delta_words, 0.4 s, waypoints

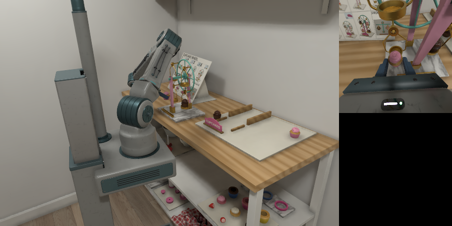R -55 503 1439, 72 59 38, 47 0 -88, 41. Base. Camera 1464, -2 39 92, 100 5 0

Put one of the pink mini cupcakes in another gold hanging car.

R right 24 away 11 tipaway 0 close 1 B500500500
